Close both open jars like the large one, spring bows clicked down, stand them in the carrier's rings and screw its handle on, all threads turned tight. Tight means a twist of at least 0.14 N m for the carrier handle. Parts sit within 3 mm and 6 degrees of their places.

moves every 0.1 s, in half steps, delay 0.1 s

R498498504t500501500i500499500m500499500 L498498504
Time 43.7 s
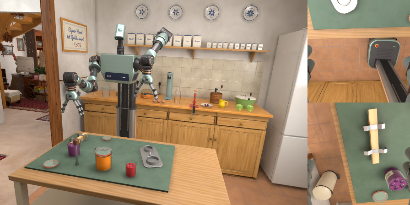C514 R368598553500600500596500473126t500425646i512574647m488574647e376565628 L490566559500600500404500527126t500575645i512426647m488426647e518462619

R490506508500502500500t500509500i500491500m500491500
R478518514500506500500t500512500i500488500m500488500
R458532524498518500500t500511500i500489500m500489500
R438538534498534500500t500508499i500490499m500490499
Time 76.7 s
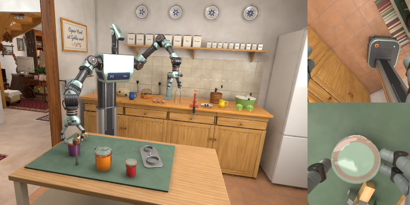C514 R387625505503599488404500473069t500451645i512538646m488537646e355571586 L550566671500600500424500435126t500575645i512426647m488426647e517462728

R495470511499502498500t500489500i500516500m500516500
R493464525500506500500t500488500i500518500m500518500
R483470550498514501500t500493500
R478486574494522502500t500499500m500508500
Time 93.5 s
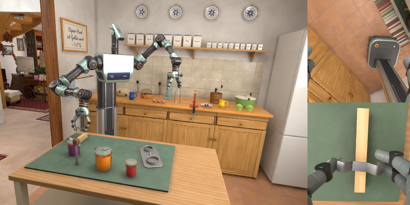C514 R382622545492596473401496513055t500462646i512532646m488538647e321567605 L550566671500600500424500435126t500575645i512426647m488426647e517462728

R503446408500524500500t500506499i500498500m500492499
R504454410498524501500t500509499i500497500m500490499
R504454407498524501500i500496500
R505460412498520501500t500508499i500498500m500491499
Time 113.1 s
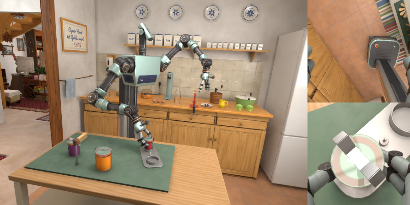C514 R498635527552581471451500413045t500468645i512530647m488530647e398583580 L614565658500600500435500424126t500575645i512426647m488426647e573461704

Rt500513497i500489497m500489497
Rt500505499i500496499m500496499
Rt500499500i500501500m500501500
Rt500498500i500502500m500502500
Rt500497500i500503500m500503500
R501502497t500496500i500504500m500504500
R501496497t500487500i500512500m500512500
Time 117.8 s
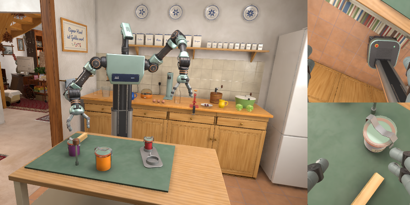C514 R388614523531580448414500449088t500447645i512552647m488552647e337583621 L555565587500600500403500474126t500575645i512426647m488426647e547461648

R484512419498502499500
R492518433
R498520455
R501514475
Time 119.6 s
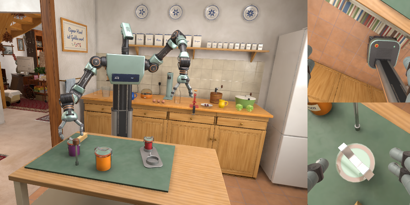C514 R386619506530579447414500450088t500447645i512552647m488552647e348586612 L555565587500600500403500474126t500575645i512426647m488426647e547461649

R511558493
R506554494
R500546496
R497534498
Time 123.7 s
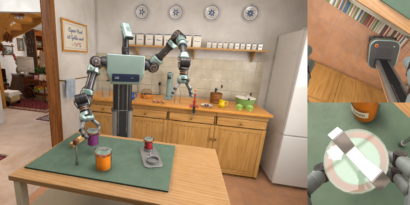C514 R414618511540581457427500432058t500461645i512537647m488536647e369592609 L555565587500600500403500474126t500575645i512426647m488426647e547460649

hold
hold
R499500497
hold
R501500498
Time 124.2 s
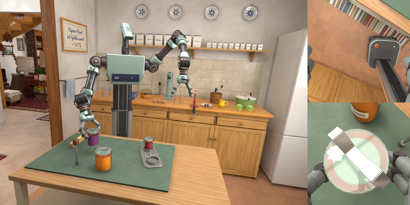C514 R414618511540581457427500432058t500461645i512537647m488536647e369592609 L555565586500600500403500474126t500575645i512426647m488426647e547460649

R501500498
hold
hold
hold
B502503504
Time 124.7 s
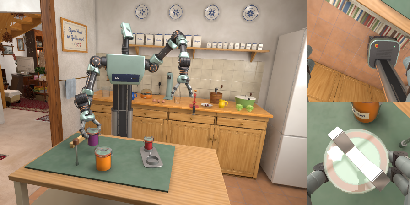C514 R414618511540581457427500432058t500461645i512537647m488536647e370592609 L555565586500600500403500474126t500575645i512426647m488426647e547460649

B509510517
B518521535
B526531551
B531537561
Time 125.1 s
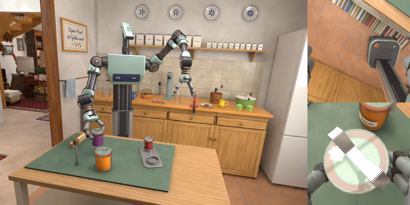C514 R430617508544580460432501427058t500461645i512537647m488536647e385592599 L565564592501600500405501468126t500575645i512426647m488426647e558461654

B533539565
B531537561
B526532553
B518522537
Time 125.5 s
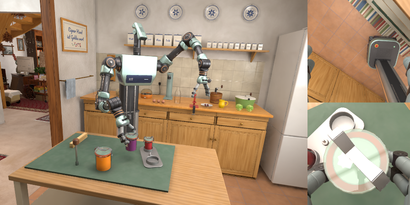C514 R484618501549581469446500416058t500461645i512537647m488536647e418592583 L601566609499600500413499451126t500575645i512426647m488426647e578460669

B508511519
hold
hold
hold
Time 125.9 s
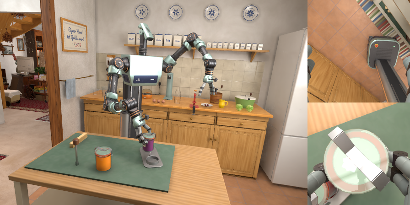C514 R496618502551581471450500413058t500461645i512536647m488536647e423592582 L607565616500600500416500446126t500575645i512426647m488426647e580460673

hold
hold
hold
hold
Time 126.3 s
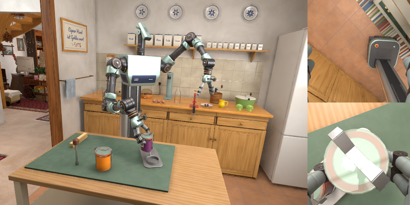C514 R495618502551581471450500413058t500461645i512536647m488536647e424592582 L607565615500600500415500447126t500575645i512426647m488426647e581461672

hold
hold
hold
R516500485
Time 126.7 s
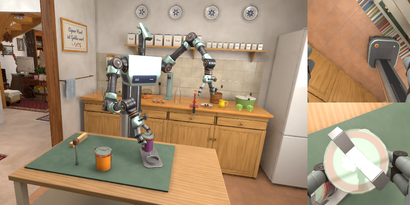C514 R495618502551581471450500413058t500461645i512536647m488536647e424592582 L607565615500600500415500447126t500575645i512426647m488426647e581460672

R537500472
R556498457
R563500445
R568498438499498499500
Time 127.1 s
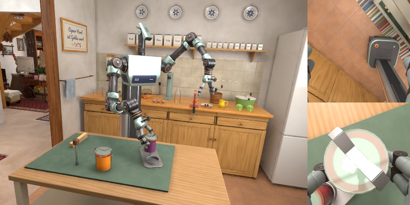C514 R504618496551581471450500413058t500461645i512536647m488536647e435589576 L607565616500600500415500447126t500575645i512426647m488426647e581461672

R565500440
R550500454
R537498466
R518500481
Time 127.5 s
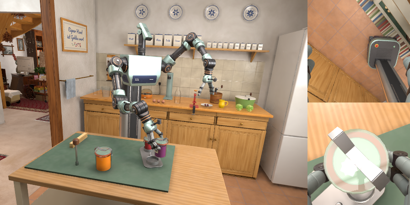C514 R516618485552581472451501413058t500461645i512536647m488536647e447581568 L607565615500600500415500447126t500575645i512426647m488426647e581460672

hold
R497500497
hold
hold
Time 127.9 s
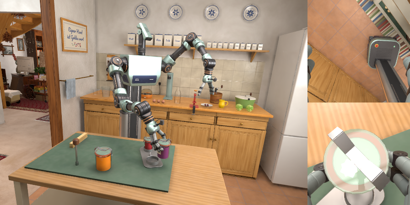C514 R518617483552581471451500413058t500461645i512536647m488536647e447580567 L607565615500600500415500447126t500575645i512426647m488426647e581460673

hold
R488506505
R475512515
R458518525
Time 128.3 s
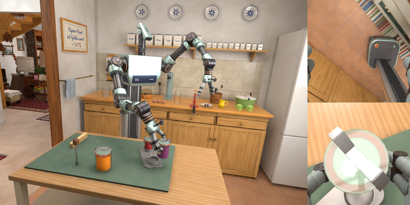C514 R516618485552581471451500413058t500461645i512536647m488536647e445582569 L607565615500600500415500447126t500575645i512426647m488426647e581460672

R448518532
R445526534500500500500
R453530529
R471536516
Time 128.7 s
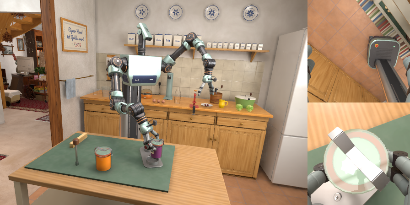C514 R506623491552580471451500413058t500461645i512536647m488536647e435589576 L607565616500600500415500447126t500575645i512426647m488426647e581460672

R490540504
R500534497
R500526497
R499516499
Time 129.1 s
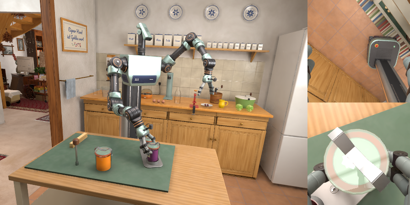C514 R504630493552580471451500413058t500461645i512537647m488536647e434590577 L607565615500600500416500447126t500575645i512426647m488426647e581460672

R499508499
R499504499 L497500497
hold
hold
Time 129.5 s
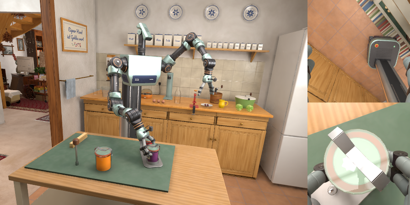C514 R504631493552580471451500413058t500461645i512537647m488536647e434590577 L607565616500600500415500447126t500575645i512426647m488426647e581460672

R499504499t500514497i500489498m500488498
Rt500505500i500496500m500496500
Rt500499500i500501500m500501500
Rt500498500i500502500m500502500
Rt500497500i500503500m500503500
R499502496t500496500i500504500m500504500
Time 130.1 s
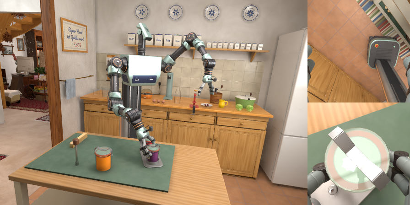C514 R504631493552580471451500413063t500459646i512539647m488539647e434590577 L607565616500600500415500447126t500575645i512426647m488426647e581460672

R499496496t500489500i500512500m500512500
R500486497t500489500i500512500m500512500
R500470497
R496456496
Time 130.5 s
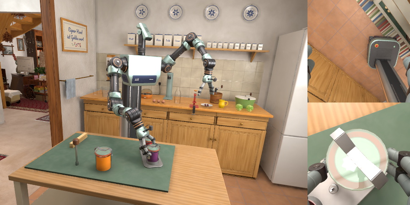C514 R504629493552580471451500413080t500451646i512548647m488547647e434590577 L607565616500600500415500447126t500575645i512426647m488426647e581460672

R476444492501492504500
R451440488503484506500
R424448483505476509500
R405460482505470512500
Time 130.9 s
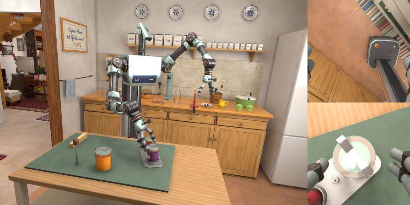C514 R497617492551582475458499409087t500447646i512552647m488551647e426586571 L607566616500600500415500447126t500575645i512426647m488426647e581460672

R398470480507466513500
R399476482505466514500
R405482482505466514500
R407484482504466516500
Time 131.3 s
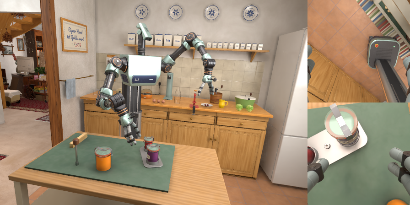C514 R478610490548587488477499403088t500447646i512552647m488551647e416580564 L607565615500600500415500447126t500575645i512426647m488426647e581460672

R407486482502466517500
R409486481501466516500
R412490481501466516500
R416490482499466517500
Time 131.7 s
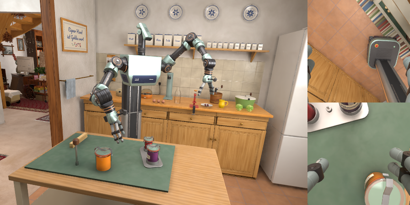C514 R456606487538593502506500400088t500447646i512552647m488551647e407570556 L607565616500600500415500447126t500575645i512426647m488426647e581461672

R417490484498466518500
R420492484496466517500
R421492483496466517500
R423492484495466518500
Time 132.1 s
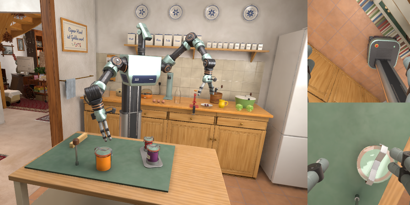C514 R438604484525596508530500405088t500447646i512552647m488551647e404564553 L607565616500600500415500447126t500575645i512426647m488426647e581461672

R424492483494468517500
R423494484492468515500
R426494484491468517500
R427496486491468517500
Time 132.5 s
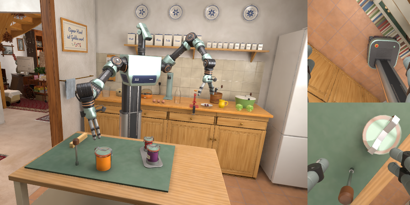C514 R422601482512599507552500415088t500447646i512552647m488551647e399561552 L607565615500600500415500447126t500575645i512426647m488426647e581461672

R430496486491470514500
R434498484491472511500
R444500486491480508500
R455502490495488507500
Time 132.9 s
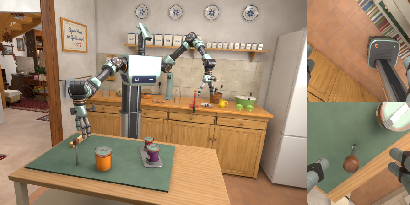C514 R407600480501600502569500427088t500447646i512552647m488551647e392559554 L607565616500600500415500447126t500575645i512426647m488426647e581461672

R475502490497494503500
R492504494
hold
hold
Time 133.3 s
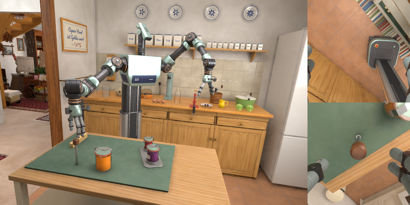C514 R403600480500600500572500430088t500447646i512552647m488551647e390558554 L607565616500600500415500447126t500575645i512426647m488426647e581461672

hold
hold
R498504491
R496504490
hold
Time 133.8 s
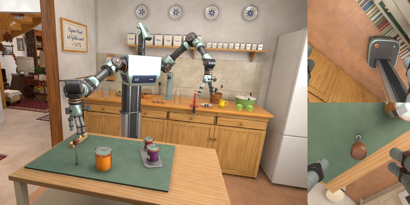C514 R403600479500600500572500430088t500447646i512552647m488551647e391558554 L607565616500600500415500447126t500575645i512426647m488426647e581461672

hold
hold
R497522494t500511500i500492500m500493500
R496540496t500515500i500489500m500489500
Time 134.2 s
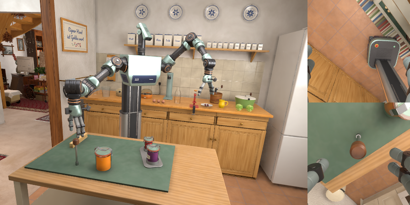C514 R403600479500600500572500430087t500447646i512552647m488551647e391558554 L607565616500600500415500447126t500575645i512426647m488426647e581461672

R496550496503500500500i500489500m500489500
R497548494t500506500i500488500m500489500
R500542494t500502500i500488500m500488500
R499532496t500503500i500495500m500495500
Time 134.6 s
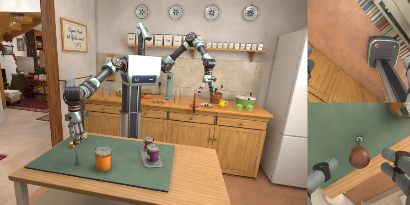C514 R402610479500600501572501430061t500461646i512539647m488539647e392560555 L607565615500600500415500447126t500575645i512426647m488426647e581461672

R499522496t500504500i500495500m500495500
R499514493t500505500i500497500m500497500
R499508493t500505500
Rt500505499i500496499m500496499
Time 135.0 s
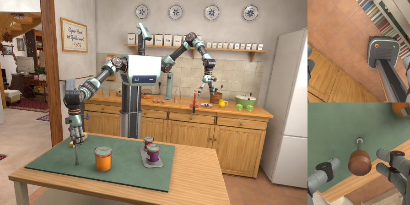C514 R402613479500600501572501430050t500465646i512532647m488532647e393562555 L607565616500600500415500447126t500575645i512426647m488426647e581461672

Rt500502500i500499500m500499500
Rt500501500
Rt500504500i500496500m500496500
Rt500505500i500495500m500495500
Rt500505500i500495500m500494500
Rt500505500i500495500m500495500
